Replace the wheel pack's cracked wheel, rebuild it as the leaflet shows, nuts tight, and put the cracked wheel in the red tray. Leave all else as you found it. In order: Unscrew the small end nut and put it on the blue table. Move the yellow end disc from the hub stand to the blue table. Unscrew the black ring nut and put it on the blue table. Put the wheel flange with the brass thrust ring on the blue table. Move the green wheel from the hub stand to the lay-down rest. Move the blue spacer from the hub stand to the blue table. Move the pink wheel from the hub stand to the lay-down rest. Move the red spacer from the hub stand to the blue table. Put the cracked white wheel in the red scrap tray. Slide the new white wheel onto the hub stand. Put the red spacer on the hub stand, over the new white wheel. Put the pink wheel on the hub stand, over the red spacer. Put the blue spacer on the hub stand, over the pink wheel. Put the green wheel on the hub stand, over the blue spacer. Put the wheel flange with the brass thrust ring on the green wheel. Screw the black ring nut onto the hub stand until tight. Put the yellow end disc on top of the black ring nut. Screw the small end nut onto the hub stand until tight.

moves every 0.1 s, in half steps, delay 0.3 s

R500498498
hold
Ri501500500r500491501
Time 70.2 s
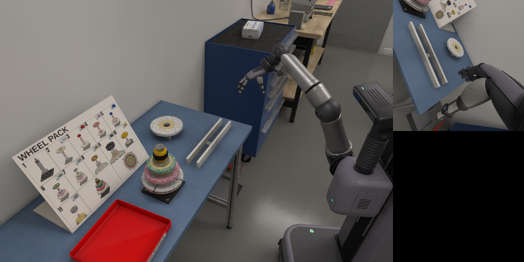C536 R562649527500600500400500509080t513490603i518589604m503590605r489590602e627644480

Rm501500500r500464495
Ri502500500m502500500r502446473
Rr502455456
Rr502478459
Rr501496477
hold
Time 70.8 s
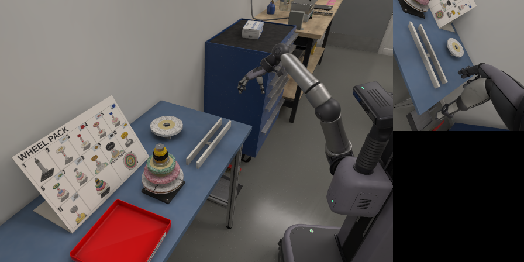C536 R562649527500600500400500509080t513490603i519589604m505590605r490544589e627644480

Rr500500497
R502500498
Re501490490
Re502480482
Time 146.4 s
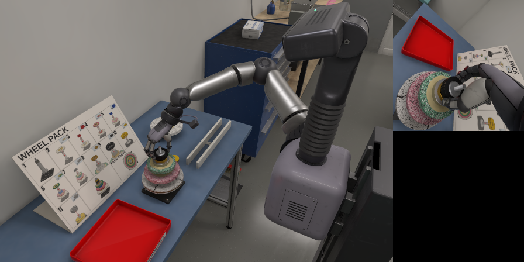C536 R471659435500600501428501431044t514511605i520568605m505568605r492535547e554606472

R500498498500356498500
R500498496500376498500
R500498496500422498500
hold
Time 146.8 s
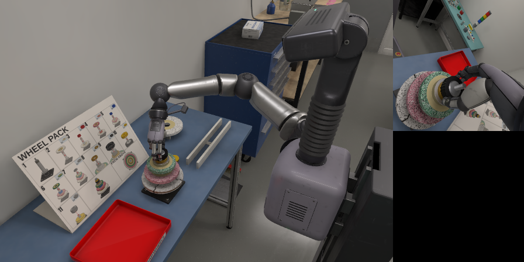C536 R470659436499600500507500400044t514512605i520569605m505569605r492536547e537614463

hold
hold
R500498496502502498500t500521496i499487499m501488498
R500498496502508500500t500509499i500495500m500495499
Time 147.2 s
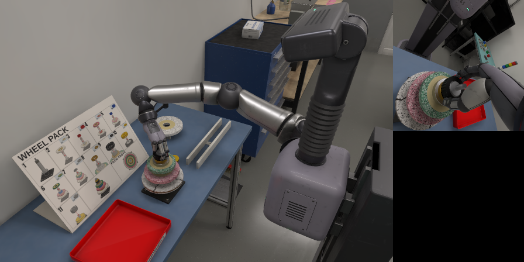C536 R470659436500600499550499413044t512512604i520569605m505569605r492536547e529616456

R500498496502528500500t500499500i500501500m500501500
R500498496502550500500t500498500i500502500m499502500e535500538
R500498498500584500500t500498500i499504500m500503500
R502498498500612500500t501497500i499504500m500504500
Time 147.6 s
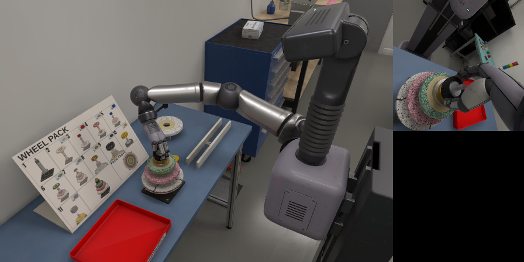C536 R470659436500600500547500412045t512511604i521569605m505569605r492536547e530615457

R504496498500632500500t501493500i499507500m500505500r500499503
R504496498498638500500t501494500i500504500m500503500r500499504e603464557
R502498496498634502500t500497500i500501500m500501500r500499504
R502498496498628502500i500498500r500499505
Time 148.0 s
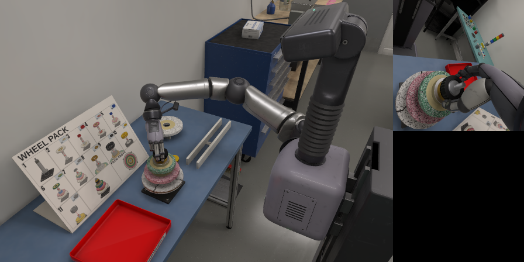C536 R470659436500600501494501400052t512508604i520573605m505573605r492536547e544612468

R501498494498618502500r500499504
R501498494498608502500r500499504
R499498494498602502500
R500498496500600500500
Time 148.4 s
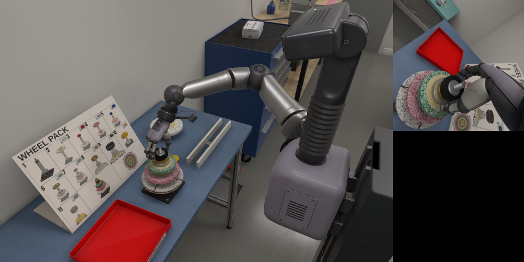C536 R470659436501600501422501437059t512504604i520575605m505575605r492535552e558600471

R500496498500598500500
R500496500500604500500e462404343
R500496502500616502500
R500498502500630502500e446468361
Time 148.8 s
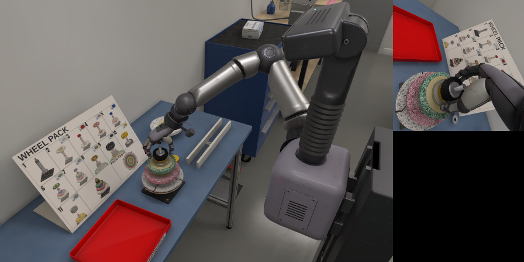C536 R470659435500600500400500497058t512504604i520575605m505575605r492534555e555577452

R498498500500638502500
R498500496500640502500
R499502494500638500500e430538429
R501502492500638498500e427554458
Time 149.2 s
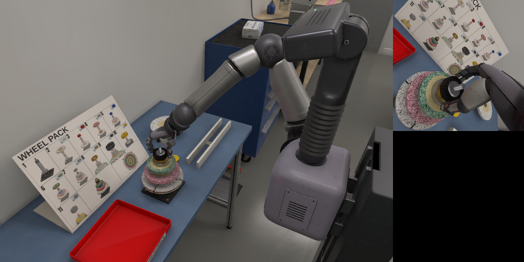C536 R470659436500600500424500565058t512504604i520575605m505575605r492534555e547569427

R501502492498638498500e423570497
R503502494498624498500e433570510
R504502496500580498500
R504500498500536498500
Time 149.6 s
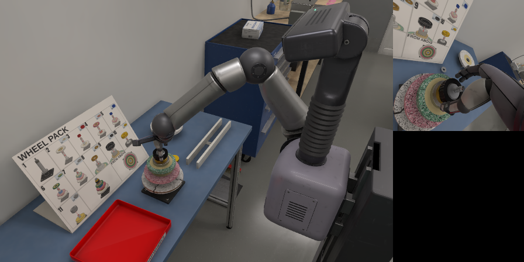C536 R470658436499600501501499600059t512504604i520575605m505575605r492534555e534578418

hold
hold
hold
R500500498500498500500t500507500i500495500m501494500
